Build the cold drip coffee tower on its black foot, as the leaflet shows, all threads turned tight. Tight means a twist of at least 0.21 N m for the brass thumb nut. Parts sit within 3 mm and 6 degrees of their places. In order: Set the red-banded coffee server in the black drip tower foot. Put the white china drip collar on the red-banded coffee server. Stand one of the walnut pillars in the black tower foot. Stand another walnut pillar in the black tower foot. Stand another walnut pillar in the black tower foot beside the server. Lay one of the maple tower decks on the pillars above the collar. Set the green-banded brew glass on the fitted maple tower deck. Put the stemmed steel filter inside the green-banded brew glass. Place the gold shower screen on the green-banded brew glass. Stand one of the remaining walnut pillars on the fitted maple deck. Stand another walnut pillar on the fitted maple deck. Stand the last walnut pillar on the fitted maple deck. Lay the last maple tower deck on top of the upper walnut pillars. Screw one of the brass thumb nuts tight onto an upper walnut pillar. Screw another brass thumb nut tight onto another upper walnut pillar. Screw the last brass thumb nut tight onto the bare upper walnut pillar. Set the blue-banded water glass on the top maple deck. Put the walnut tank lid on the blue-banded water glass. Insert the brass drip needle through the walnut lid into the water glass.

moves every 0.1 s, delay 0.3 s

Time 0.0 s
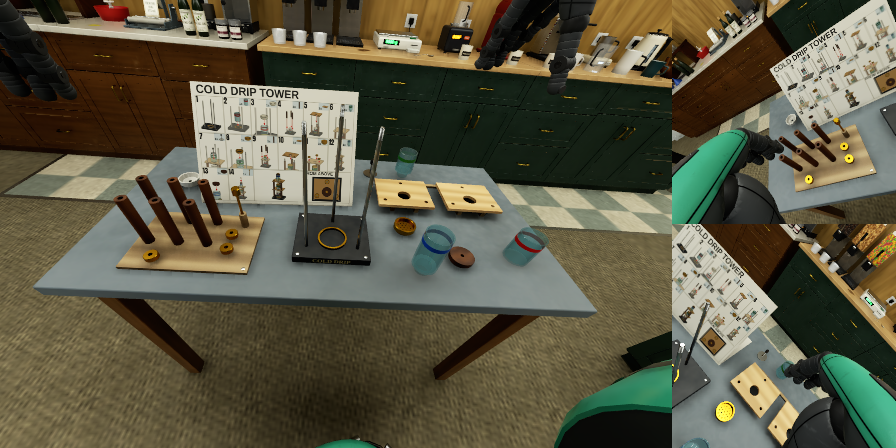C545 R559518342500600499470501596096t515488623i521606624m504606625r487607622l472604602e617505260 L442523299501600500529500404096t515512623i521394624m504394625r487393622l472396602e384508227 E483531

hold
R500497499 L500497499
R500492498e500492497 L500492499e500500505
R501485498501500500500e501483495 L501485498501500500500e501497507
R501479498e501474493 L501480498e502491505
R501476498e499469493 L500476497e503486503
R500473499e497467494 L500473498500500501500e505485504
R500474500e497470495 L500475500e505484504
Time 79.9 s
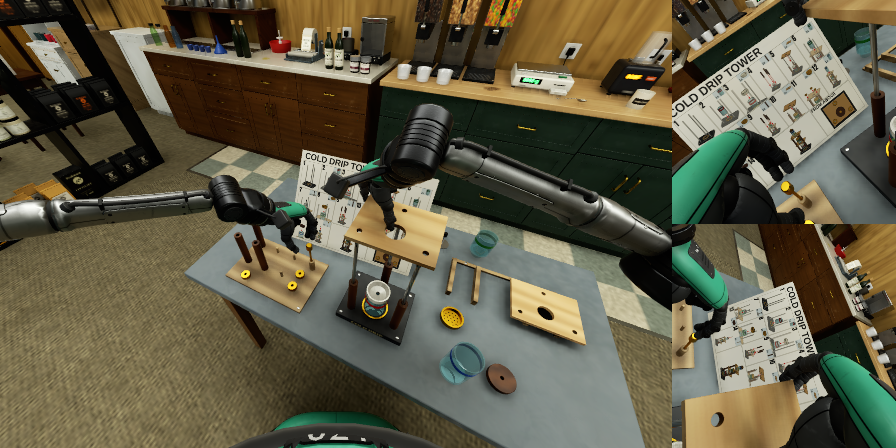C547 R520583339520598507466500594077t516502625i524594626m505594626r489542556l478542551e598556286 L480614345516598493443503418036t515479624i524427625m506428625r490460566l479460559e391543281 E500543

R499504500499500502500
R499504500
R499504500500500501500
R500505500e502499499
R500505500
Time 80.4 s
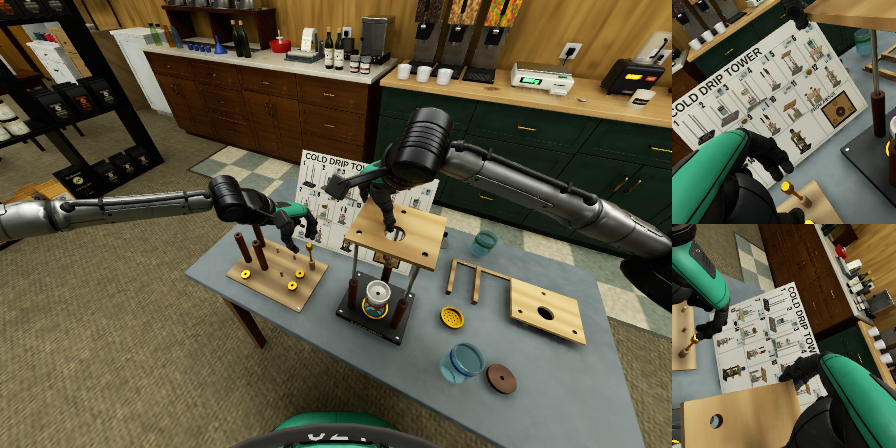C547 R519584339519598507466500594077t515502625i524594626m506593625r490543556l478542551e598557286 L480614345516598493443503418036t515479624i524427625m506428625r490460566l479460559e391543281 E500543

R500504500
R500504499
R500504499
R500504500
R500504500
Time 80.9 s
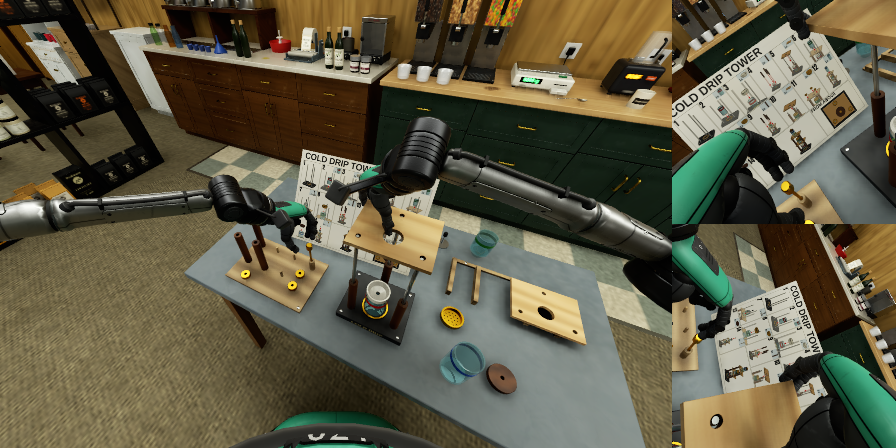C547 R519587339518598507466500594077t515502625i524594626m506593625r490543556l478542551e599557285 L480614345516598493443503418036t515479624i524427625m506428625r490460566l479460559e391543281 E500543

R500504500
R500504500
R500504500
R500504499
R500505499
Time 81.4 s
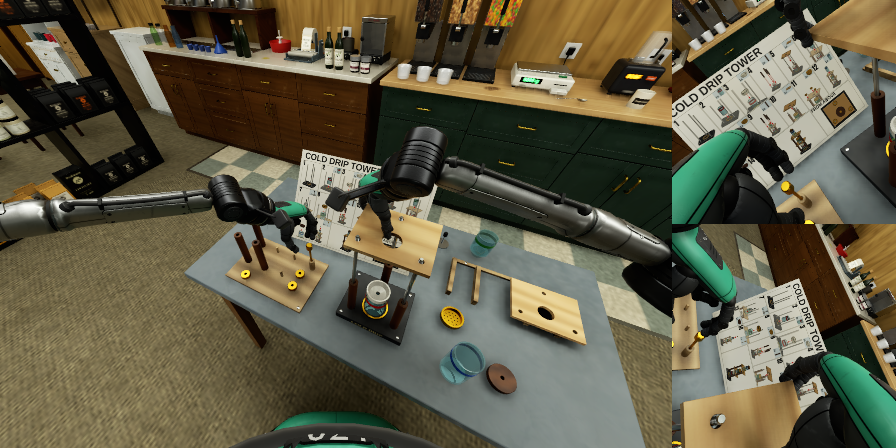C547 R519590339518598507466500594077t515502625i524594626m506593625r490543556l478542551e599558285 L480614345516598493443503418036t515479624i524427625m506428625r490460566l479460559e391543281 E500543

R500504500
hold
hold
hold
R500510499499501501500
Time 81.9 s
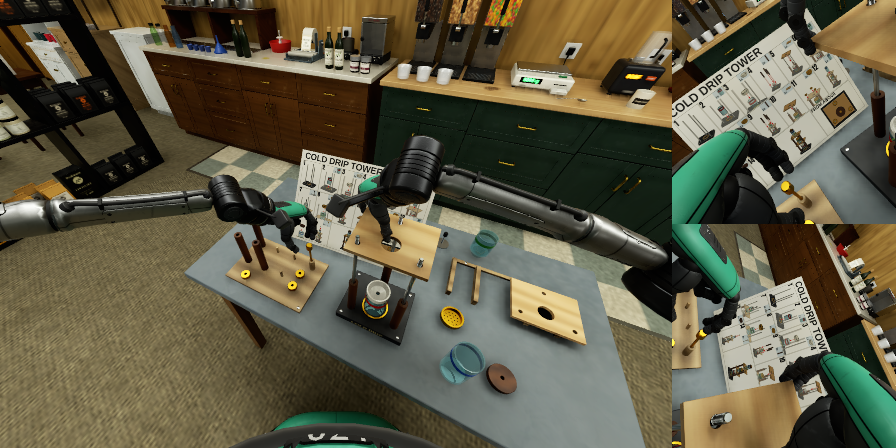C547 R519592339518598507466499594077t515502625i524594626m506593625r490543556l478542551e599559284 L480614345516598493443503418036t515479624i524427625m506428625r490460566l479460559e391543281 E500543

R500522499498501502500
R500530500
R500533500
R500534500i496490501m503492500
R500534500e500509495
R500534499e499508495
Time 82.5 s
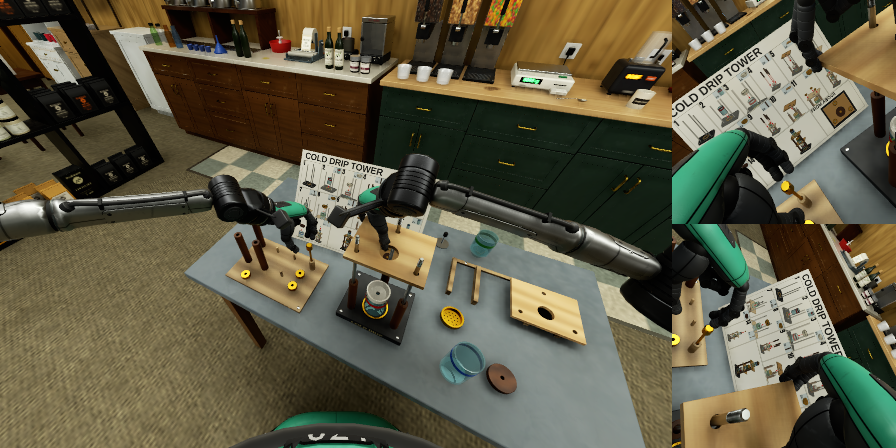C547 R519600339516599505467501594077t515502625i524593626m506593625r490543556l478542551e599563282 L480614345516598493443503418036t515479624i524427625m506428625r490460566l479460559e391543281 E500543

R500533499
R500530500
R500525500
R500513500
R500504499
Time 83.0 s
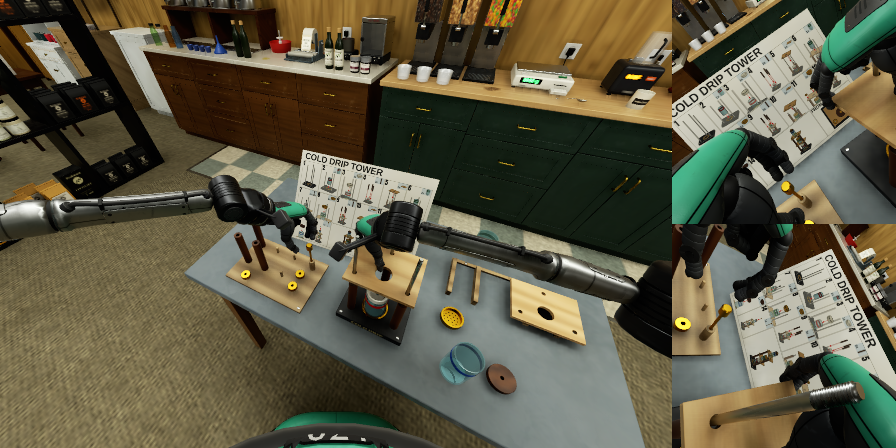C547 R519619339516599505467501594077t515502625i524594626m506593625r490543556l478542551e599569279 L480614345516598493443503418036t515479624i524427625m506428625r490460566l479460559e391543281 E500543

hold
hold
R500499500t501513501i497492501m502493500
Rt500504500i499497500m501498500
R500498500t500499500i500501500m500501500
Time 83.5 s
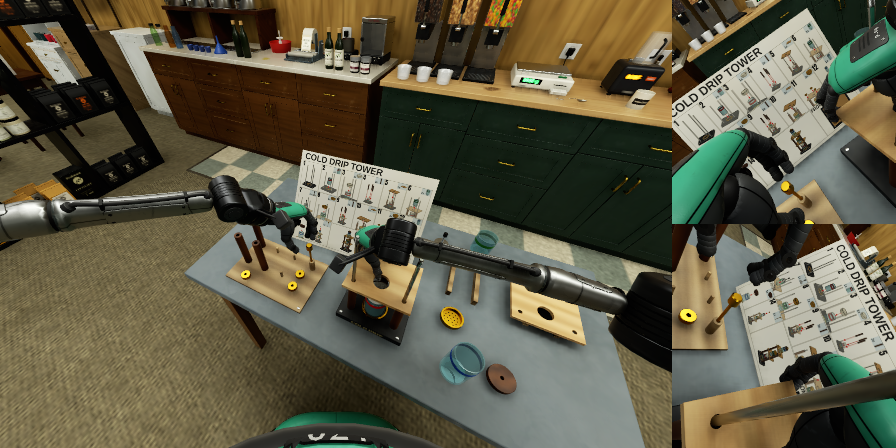C547 R519626339516599505467500594077t515502625i524594626m506594625r490543556l478542551e598572278 L480614345516598493443503418036t515479624i524427625m506428625r490460566l479460559e392543281 E500543

R500495500t500499500
R500484500t500499500i499502500m500502500
R501471500t500498500i499502500m500503500
R501458500t500495500i500505500m500507500r500499501l500499501
R502450500t500494500r500500503l500500503e504480509
R504446502t500495500i500503500r500499504l500499504
R507445503i500501500r500498507l501498506
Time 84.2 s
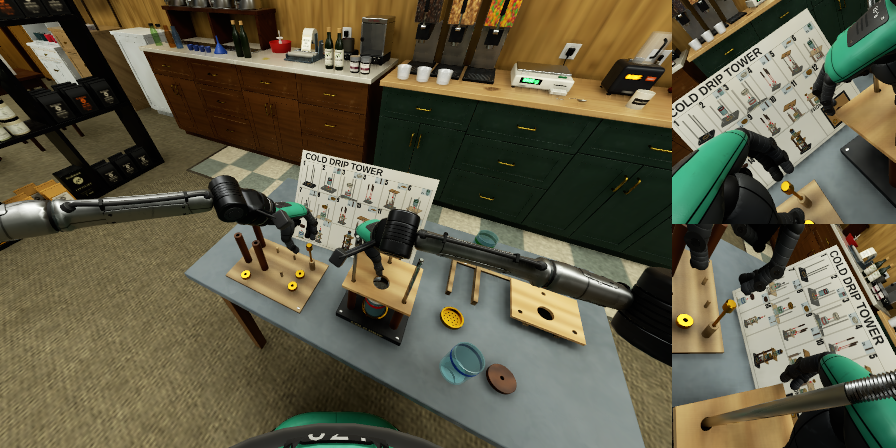C547 R519620339516599505467500594082t515499625i524597626m506596626r490543556l478542551e599569279 L480614345516598493443503418036t515479624i524427625m506428625r490460566l479460559e392543281 E500543

R512447505t500498500
R519451507500500499500m501500500r500499504l501499502
R529462510r500500502l500500502
R539476513500500499500r500500502
R545496516500500499500e523489479
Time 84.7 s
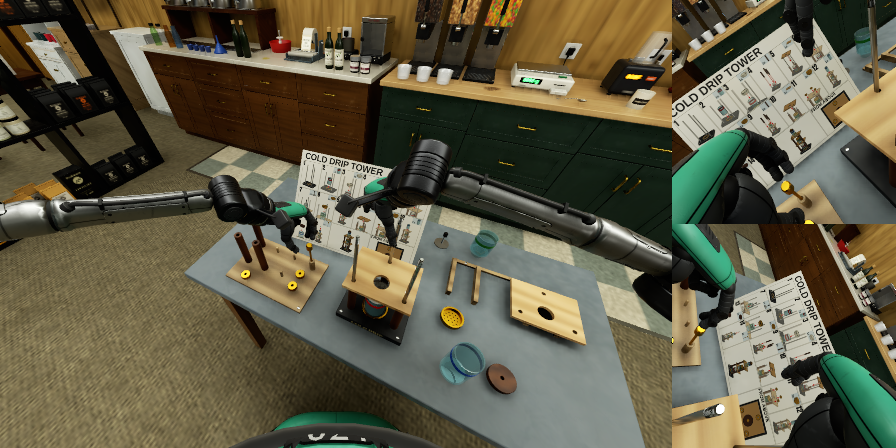C547 R523591340516599505467500594095t515492624i524602626m506602626r490540563l478540557e602559282 L480614345516598493443503418036t515479624i524427625m506428625r490460566l479460559e392543281 E500543

R547512517500499498500l501500501
R547522516
R546526515501500499500
R545527516501500499500
R545526516
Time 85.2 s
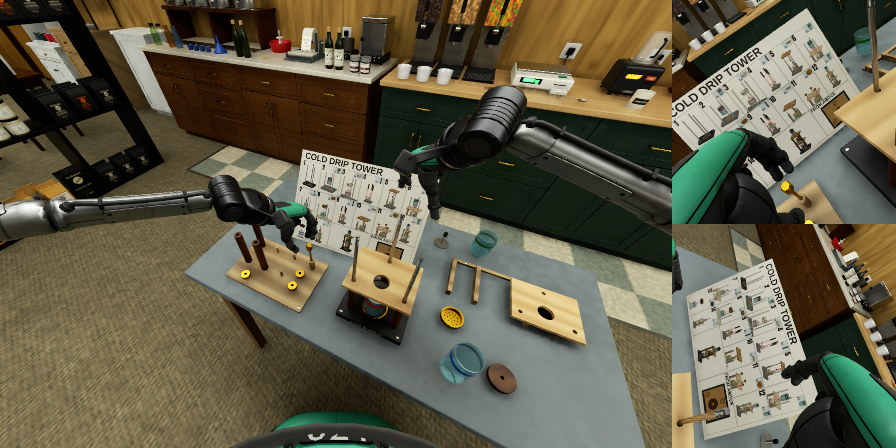C547 R543583348519598506466501594095t515492624i524602626m507602626r490540566l478540559e612552274 L480614345516598493443503418036t515479624i524427625m506428625r490460566l479460559e391543281 E500543

R545526515501500499500
R545526515501500498500
R545527515
R545526516501500499500
R545526516501500499500e501500497
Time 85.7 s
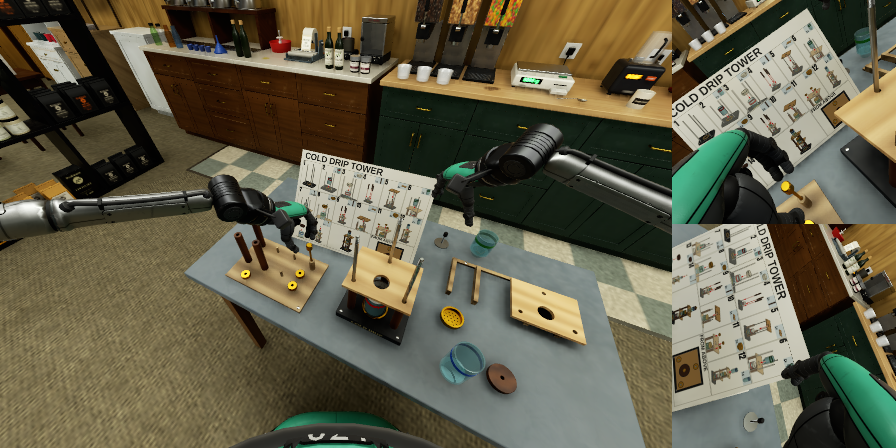C547 R568597357520598506466501594095t515492624i524602626m507602626r490540566l479540560e619552263 L480614345516598493443503418036t515479624i524427625m506428625r490460566l479460559e391543281 E500543

R545526515501499499500
R545527515501499498500
R544529514
R542530515501500499500
R538532514501500499500
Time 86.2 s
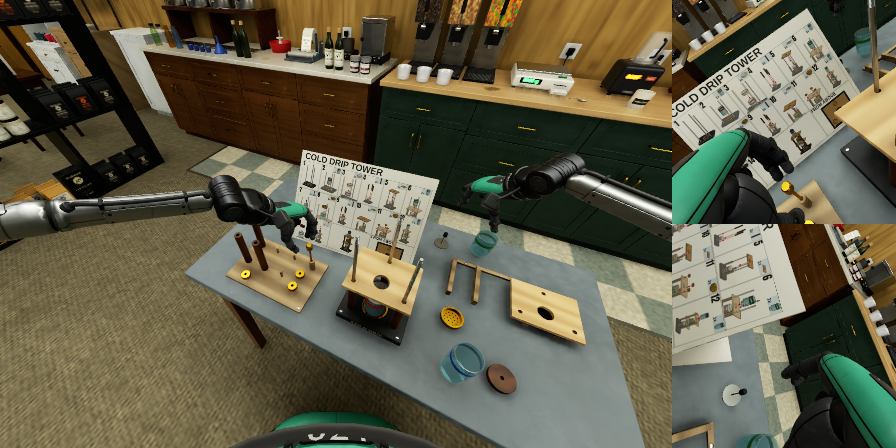C547 R592612366522597508465501594095t515492624i524602626m507602626r490540566l479540560e619553261 L480614345516598493443503418036t515479624i524427625m506428625r490460566l479460559e391543281 E500543

R527532510
R516527506
R507516502
hold
hold
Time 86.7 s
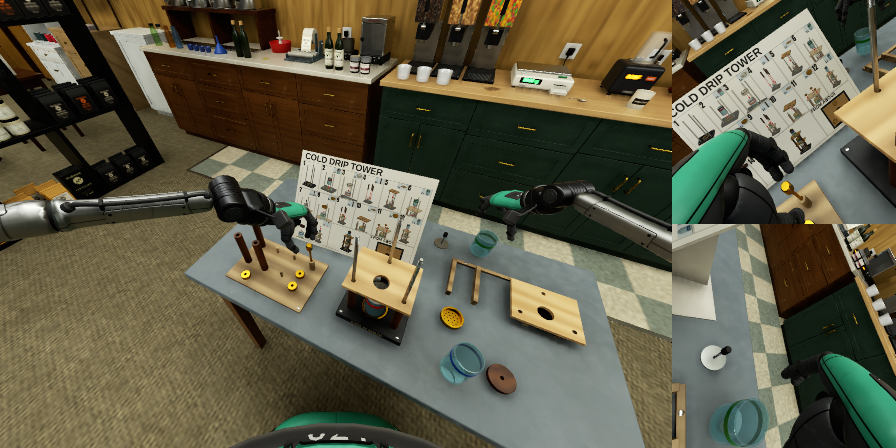C547 R613629373524597508465501594095t515492624i524602626m507602626r490540566l479540560e614560266 L480614345516598493443503418036t515479624i524427625m506428625r490460566l479460559e391543281 E500543

hold
hold
hold
hold
R499499501
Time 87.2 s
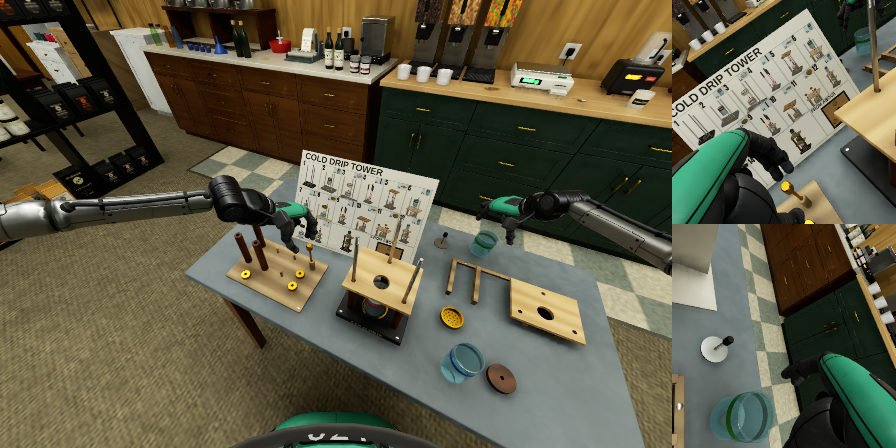C547 R615633374524597509465500594095t515492624i524602626m507602626r490540566l479540560e613562267 L480614345516598493443503418036t515479624i524427625m506428625r490460566l479460559e391543281 E500543

hold
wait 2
R499511499t500506501i500497500m500496500
R499523498501500499500
R499528499t500504500m500496500
R500525500t500499500i500501500m499500500
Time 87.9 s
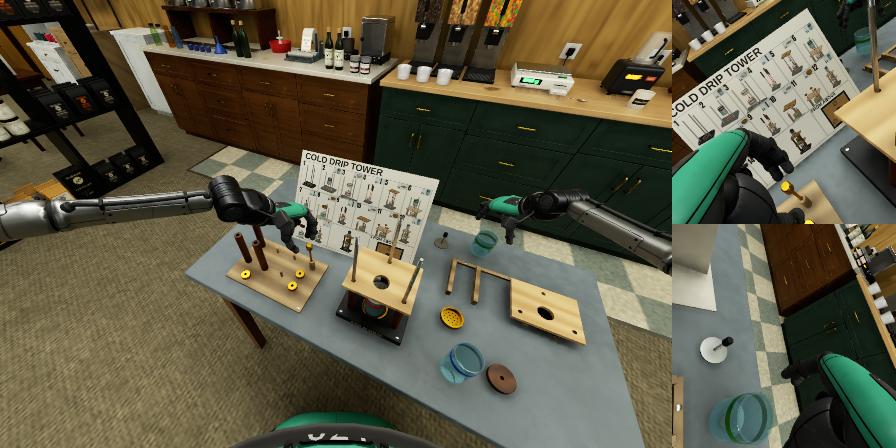C547 R615633374524597509465500594095t515492624i524602626m507602626r490540566l479540560e613562267 L480614345516598493443503418036t515479624i524427625m506428625r490460566l479460559e391543281 E500543

R499515500t500505501i500498501m500497500r500500499l500500499
Rt500501500i500499500m500498500r501500500l500499500
Rt500502500r501500500
Rt500509501i500497500m500496500r500500498l500500498
Rt500499499i500501499m500498500r499500500l501500500
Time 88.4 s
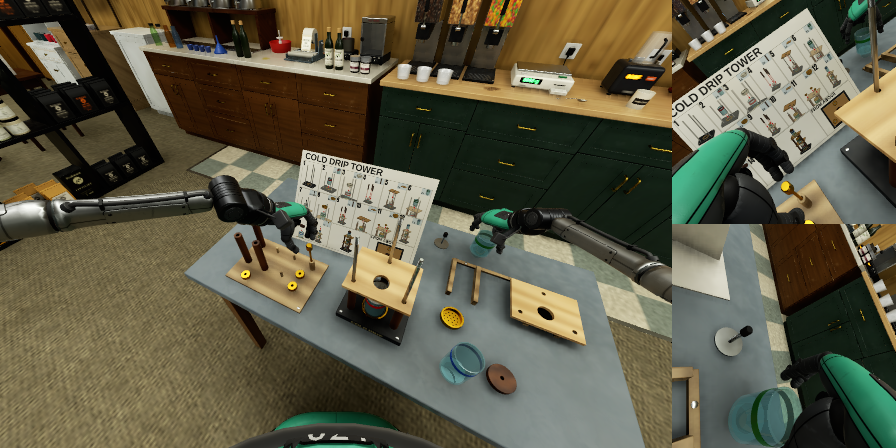C547 R614645374525596509465500594084t515498625i524598626m506597625r490540566l479540559e609567269 L480614345516598493443503418036t515479624i524427625m506428625r490460566l479460559e391543281 E500543

R501500500t500503499i500495499m500493500l500500501
R501501500500500501500t500505499i500491500m500489500
R500501500t500509500i500488500m500488500r500500501
R500501500t500511500i500488500m500489500
Rt500509500i500489500m500495500
Rt500502500i500495500m500496500
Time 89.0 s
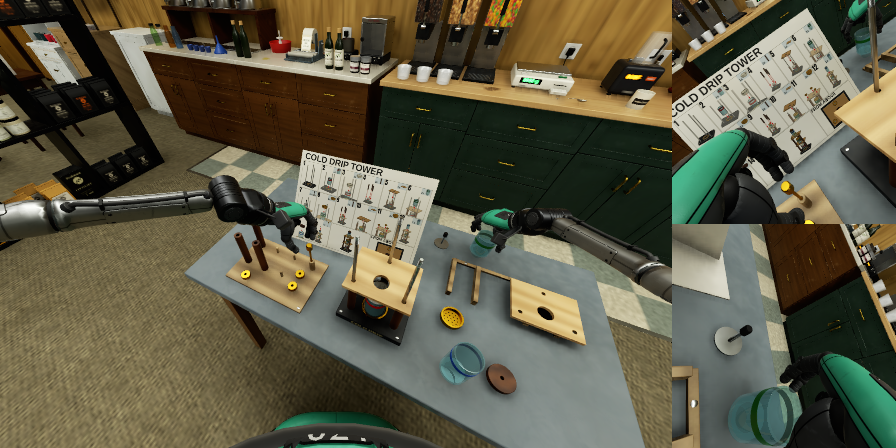C547 R615645374524597509465500594072t515504625i524592625m506589626r490540566l478539560e609567269 L480614345516598493443503418036t515479624i524427625m506428625r490460566l479460559e391543281 E500543

Rt500499500i500500499m500499500
Rt500508499i499497500m500495499r500500499l501500498
R500498499t501517498i499493499m500492498r500500497
R500486499t501522496i499490499m500490497l501500497
R500470500500501500500t501520497m500489497r500500497
R500455500t501522496i499488498m500487497r500500497l501501497e516477492
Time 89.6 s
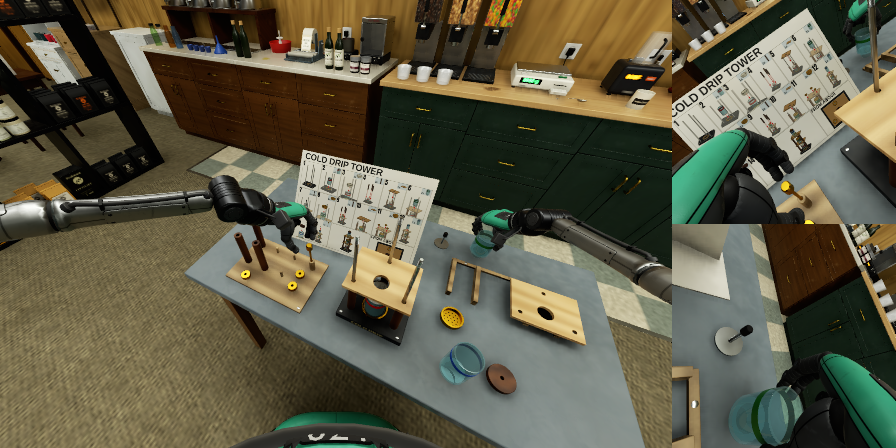C547 R615645374524597509465500594054t515511625i524581625m506579626r490540566l478539560e609567269 L480614345516598493443503418036t515479624i524427625m506428625r490460566l479460559e391543281 E500543

R499447500500501500500t501521497i499488499r500500497
R499445499500502500500t501520497m500488498r500500497l501500498
R497445499i499490499m500489498r500500497l500500498
R490447495500502501500t500519498m500490498l500500498
R481452490t500517498i499491499r500501497l500500498
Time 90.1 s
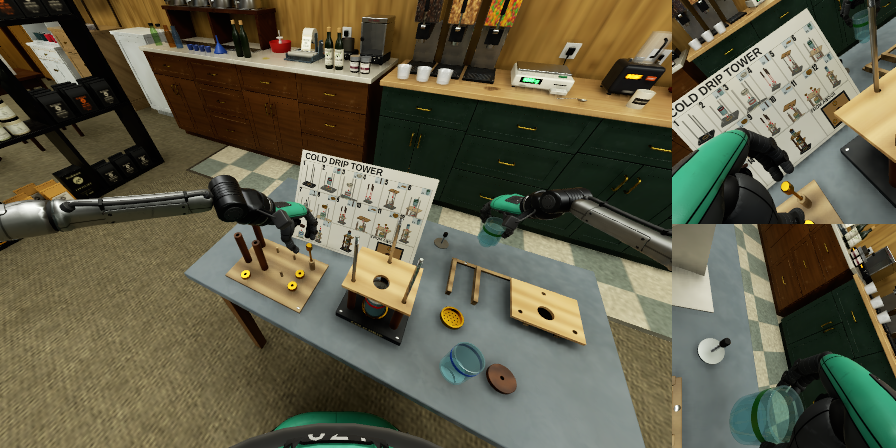C547 R615628373524597509466500594051t515513624i524579625m506578625r490540561l479540555e615559266 L480614345516598493443503418036t515479624i524427625m506428625r490460566l479460559e391543281 E500543

R471459484499502500500t500516498i499492499m500491498l500501498
R464464481t501515498i499493499m500492498
R459470479500502500500r500501499
R458473478l500501499
R457474477499501501500r499502499
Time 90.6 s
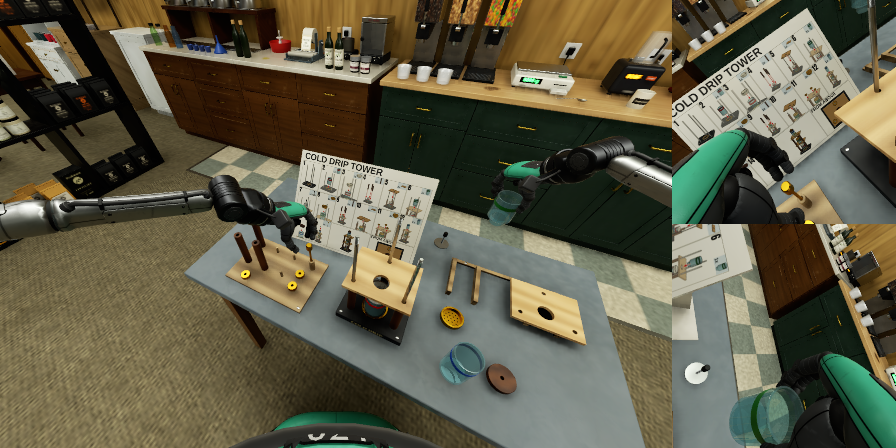C547 R607602369524597508469500595051t515512625i524579625m507578626r490540557l479540552e620550260 L480614345516598493443503418036t515479624i524427625m506428625r490460566l479460559e391543281 E500543

R456474477499501501500t501516498
R457475478499502500500t501517498l500501500
R457475478
R456475478500501500500e496497511
R456474478500502500500t501516498e493496517
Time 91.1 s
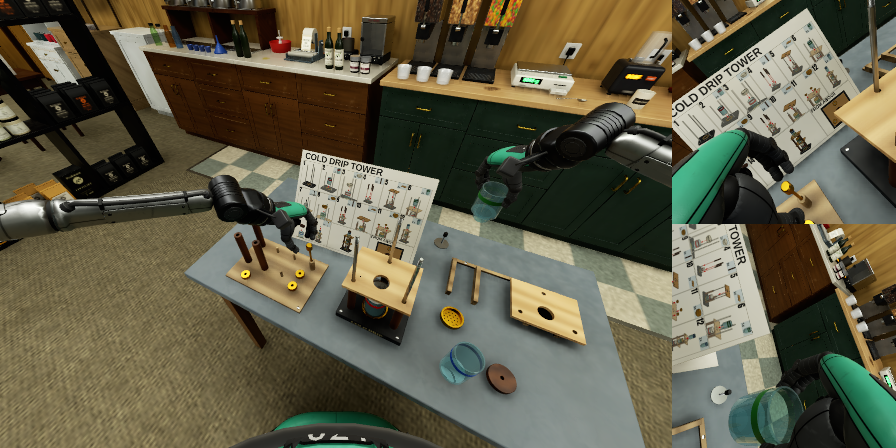C547 R585587357525597508472499596052t515512624i524579625m507578626r490542556l478541551e623546256 L480614345516598493443503418036t515479624i524427625m506428625r490460566l479460559e391543281 E500543

R457474477
R457474477499501501500
R456474478499501501500
R456474478499501500500
R457475478499502500500
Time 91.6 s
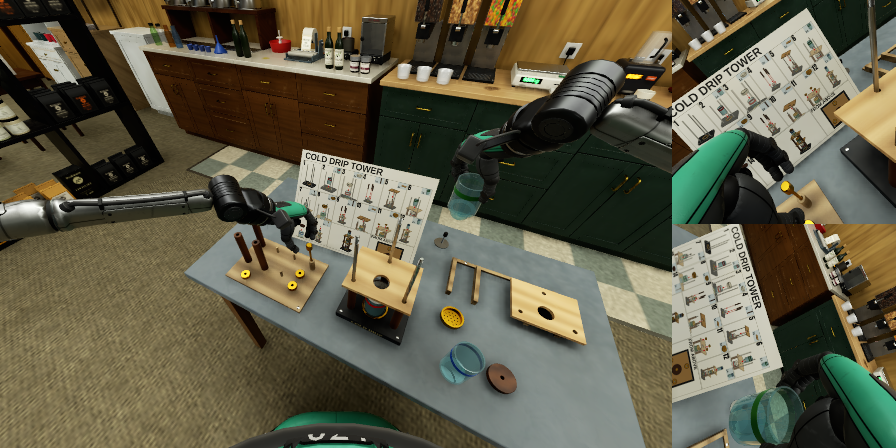C547 R562573344526596507475499597052t515512624i524579625m507578626r490543556l478542551e620545263 L480614345516598493443503418036t515479624i524427625m506428625r490460566l479460559e391543281 E500543

R457476478
R456480477500502500500e472484532
R458488478e474473526
R468505483500502500500e482477516
R479523489e491488507
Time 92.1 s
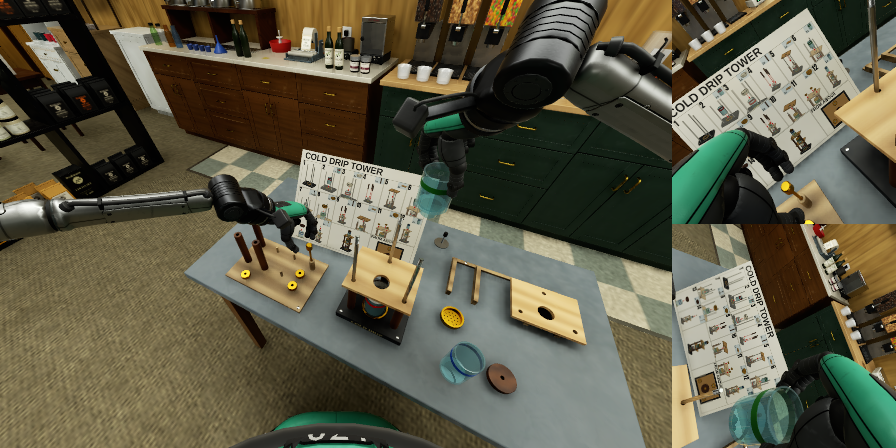C547 R539559332525597506478500597052t515512624i524579625m507578626r490543556l478542551e608543280 L480614345516598493443503418036t515479624i524427625m506428625r490460566l479460559e391543281 E500543

R490539495499501501500e500502500
R498549499500502501500
R501554500500502500500
R501554499
R500553499500501500500
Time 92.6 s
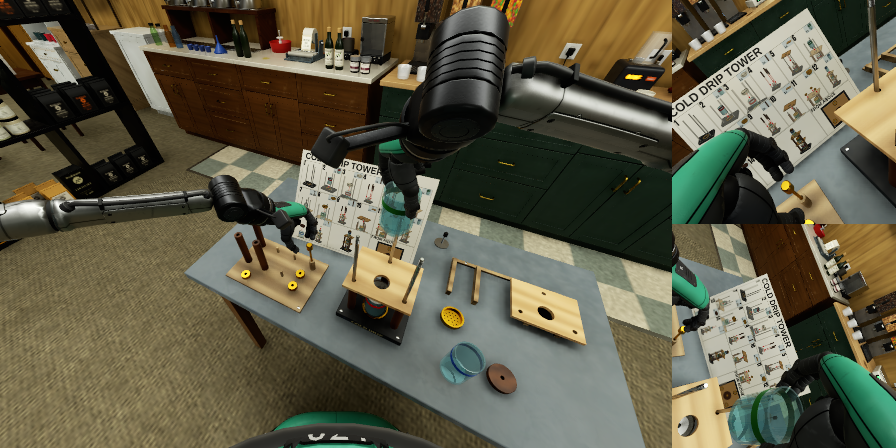C547 R524566324526597505481500598052t515512624i524579625m507578626r490543556l478542551e601536288 L480614345516598493443503418036t515479624i524427625m506428625r490460566l479460559e392543281 E500543

R499551500
R500544500500501500500e499516497
R500534500e499511498
R500518500e500506499
hold
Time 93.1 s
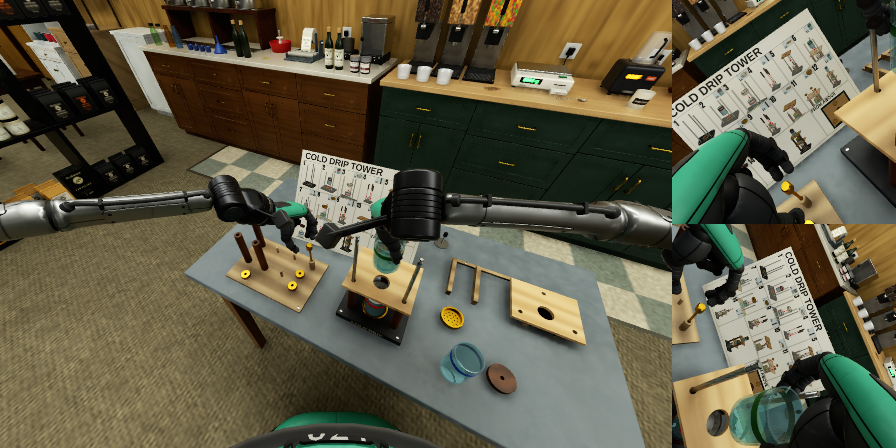C547 R524595324526597504484500599052t515512624i524579625m507578626r490543556l478542551e602549286 L480614345516598493443503418036t515479624i524427625m506428625r490460566l479460559e391543281 E500543

hold
hold
R500499499
hold
hold
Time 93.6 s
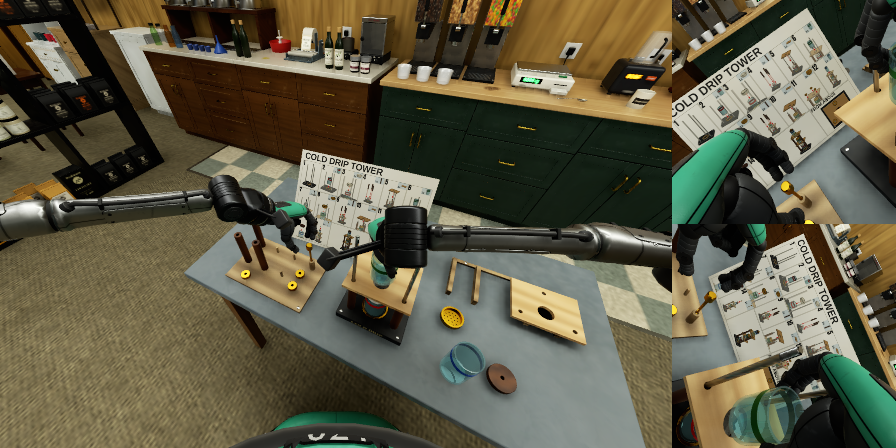C547 R524605324525597504484500599052t515512624i524579625m507578626r490543556l478542551e601552285 L480614345516598493443503418036t515479624i524427625m506428625r490460566l479460559e391543281 E500543

R500499499
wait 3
R501500500500501501500
R502501500500501503500
R502502500500500504500
R502503500
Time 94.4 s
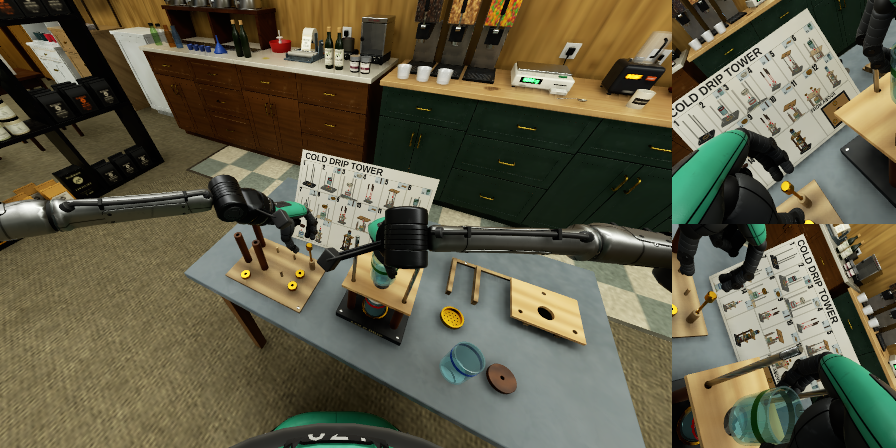C547 R524605324525597504484500599052t515512624i524579625m507578626r490543556l478542551e601552285 L480614345516598493443503418036t515479624i524427625m506428625r490460566l479460559e391543281 E500543

R501504500
R500505500
R499505500
R499504500
R500504499
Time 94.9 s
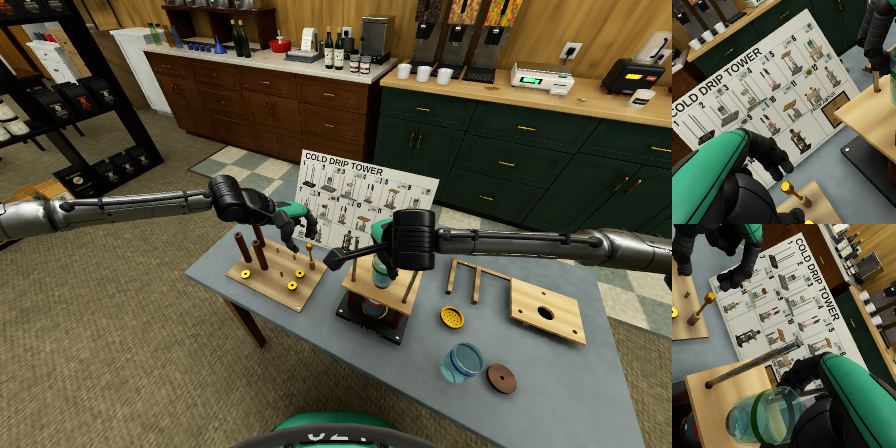C547 R525606324522598504485500599052t515512624i524579625m507578626r490543556l478542551e603553283 L480614345516598493443503418036t515479624i524427625m506428625r490460566l479460559e391543281 E500543

R500504499
R500505500
R500505500
R500505500
R500504500
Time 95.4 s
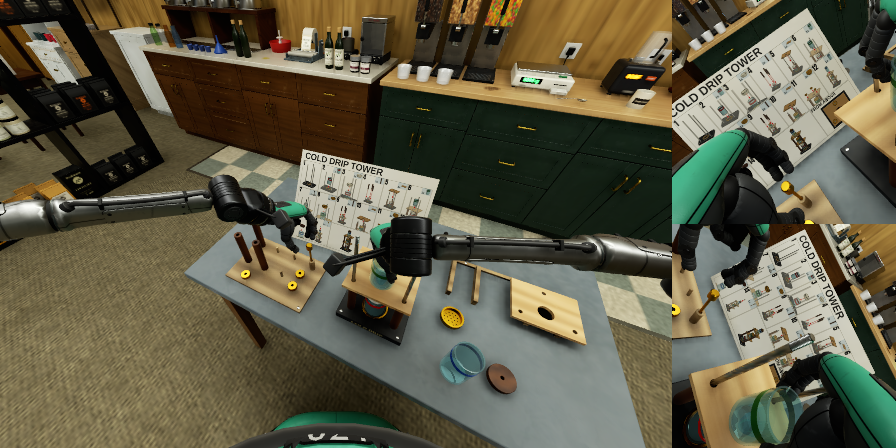C547 R525609324521598504485500599052t515512624i524579625m507578626r490543556l478542551e603554283 L480614345516598493443503418036t515479624i524427625m506428625r490460566l479460559e391543281 E500543

R500503499
hold
R500499500
hold
hold
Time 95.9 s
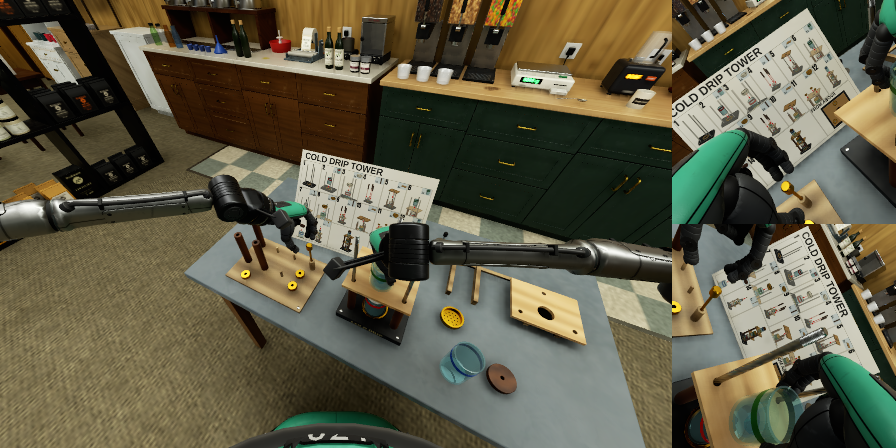C547 R525612324522598504485500599052t515512624i524579625m507578625r490543556l478542551e603555283 L480614345516598493443503418036t515479624i524427625m506428625r490460566l479460559e391543281 E500543

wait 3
R499499499t501515498
Rt500507500i500497500m500496500
R500498500t500499500i500501500m500501500
R500495500
R500485500t500499500i500502500m500502500
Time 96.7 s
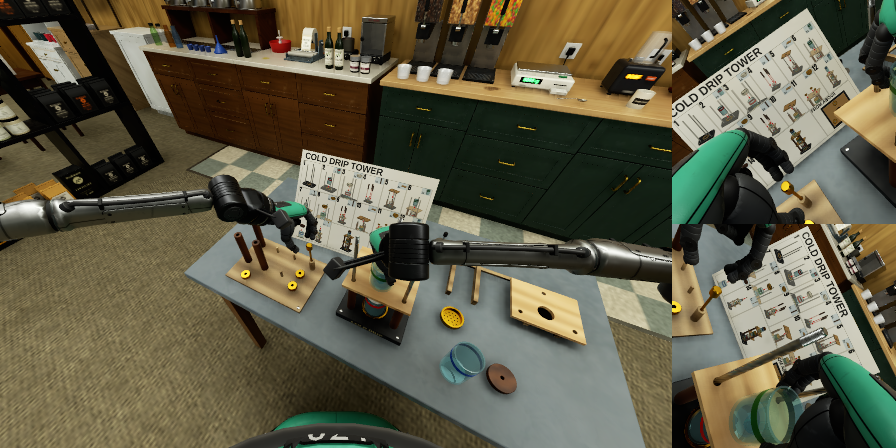C547 R525612324522598504485500599052t515512624i524579625m507578625r490543556l478542551e603555283 L480614345516598493443503418036t515479624i524427625m506428625r490460566l479460559e391543281 E500543

R500472500t500498500i500502500m500502500
R500459500t500496500i500504500m500504500
R500450499t500493500i500508500m500510500r500500503l501498503
R500446500t500495500r500499504l500499503e499476506
R501446501t500498500r501497505l500499504e497475506
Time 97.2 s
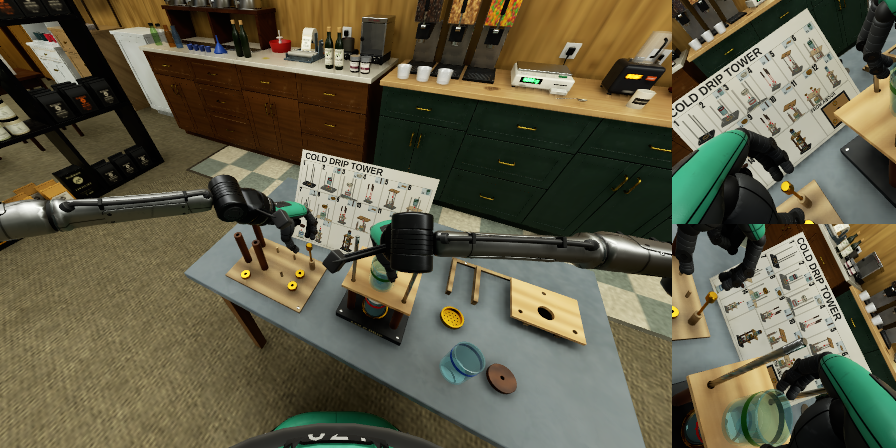C547 R525605324521598504485500599056t515510625i524581625m507580626r490543556l478542551e603553283 L480614345516598493443503418036t515479624i524427625m506428625r490460566l479460559e391543281 E500543

R504450504r500498506l500499502e499478503
R510457510499500500500l501498504
R522473520499501501500r500501503
R533489529r500500502l501499504
R538502534500501502500l500500502
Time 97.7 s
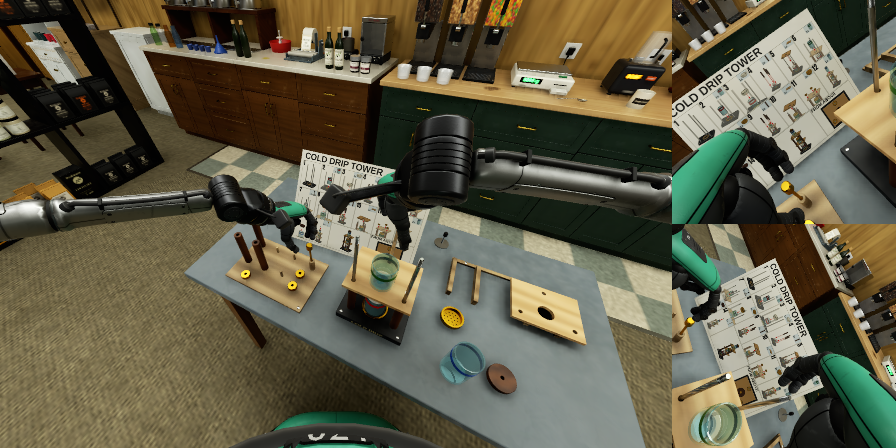C547 R526578325522597504485499599071t515504625i524589625m507590626r490540562l478540555e603541285 L480614345516598493443503418036t515479624i524427625m506428625r490460566l479460559e392543281 E500543

R540509536500501502500r500500501
R540512536500501502500
R539512536
R539512536500502501500e507502490
R539512536501502502500e505500493
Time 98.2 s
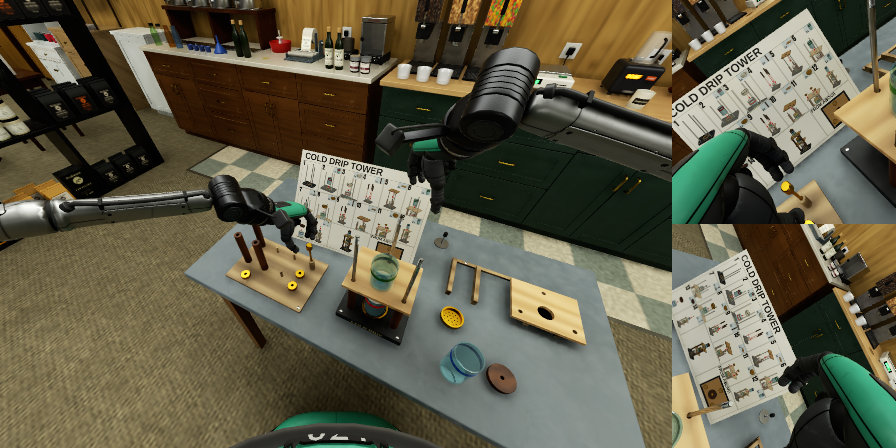C547 R542573340519598502486501599070t515504625i524589625m507590626r490540566l478539559e611540277 L480614345516598493443503418036t515479624i524427625m506428625r490460566l479460559e391543281 E500543

R539513536501501502500
R540513536500501501500
R539512536500501501500
R538514536501501502500
R538517535501502502500
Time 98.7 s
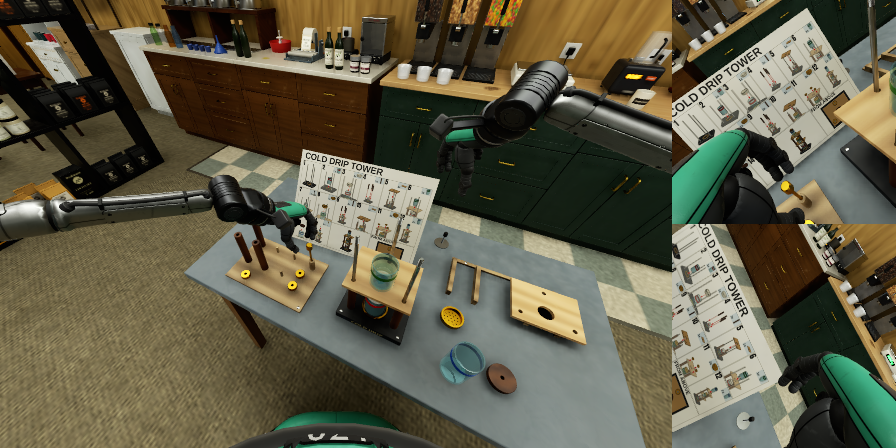C547 R563579360516599501489501599070t515504625i524589625m507590626r490540566l478539559e615541272 L480614345516598493443503418036t515479624i524427625m506428625r490460566l479460559e391543281 E500543

R535521533
R528532526500501501500
R520543519
R510551510e493514504
R502554503e494515502
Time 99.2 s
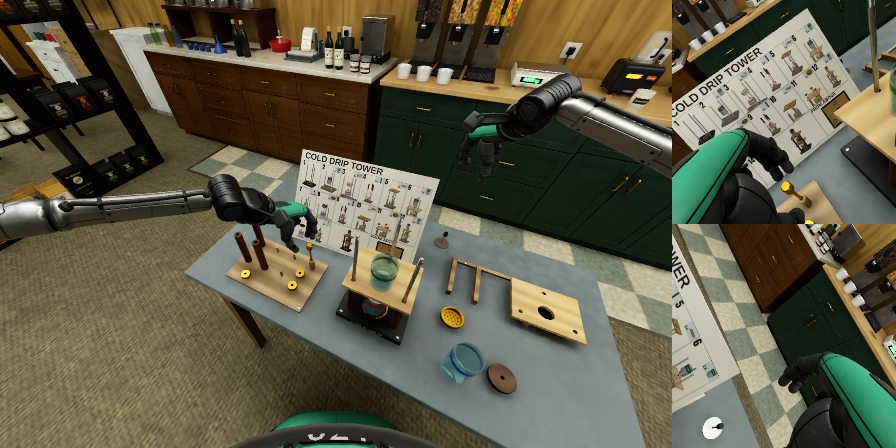C547 R583587379513599500491501600070t515504625i524589625m507590626r490540566l478539559e612544276 L480614345516598493443503418036t515479624i524427625m506428625r490460566l479460559e391543281 E500543

R499555500e493518502
R499556499e491520503
R499555499e489520504
R499553500e486521505
R500545500e486518505
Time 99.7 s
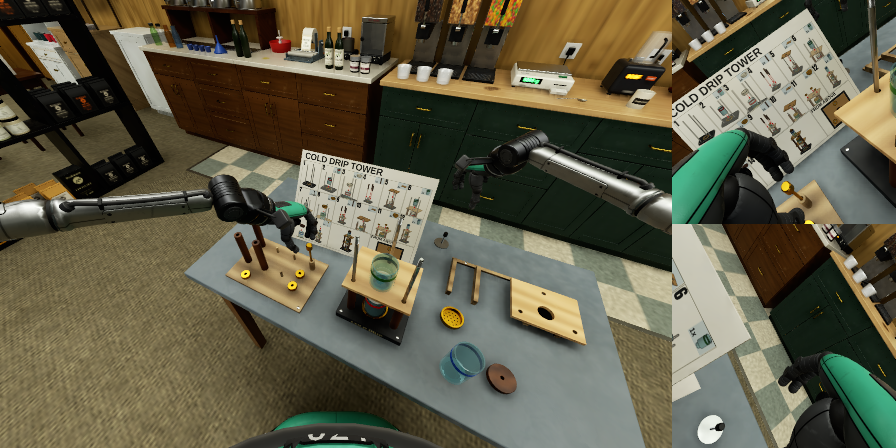C547 R589614385512599500492501600070t515504625i524589625m507590626r490540566l478539559e607553279 L480614345516598493443503418036t515479624i524427625m506428625r490460566l479460559e391543281 E500543

R500534499e489513504
R499518499
hold
R500499500
hold
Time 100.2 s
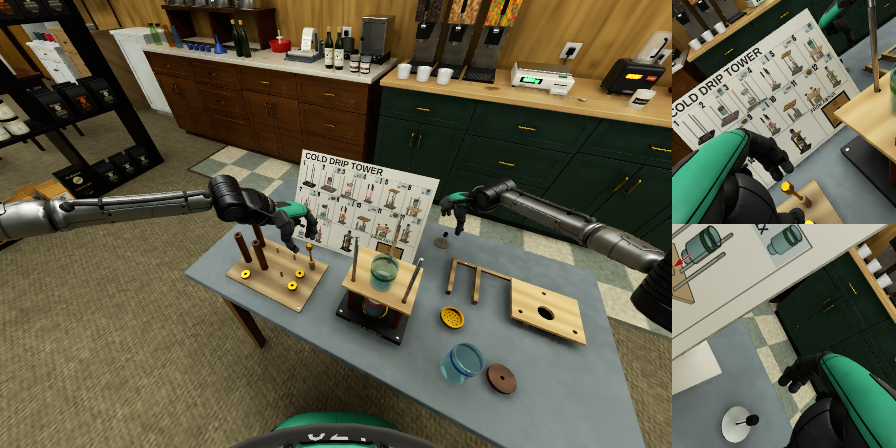C547 R589639384512599500492501600070t515504625i524589625m507590626r490540566l478539559e600562282 L480614345516598493443503418036t515479624i524427625m506428625r490460566l479460559e391543281 E500543

hold
hold
R500499501
hold
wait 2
Ri499501500m500499499
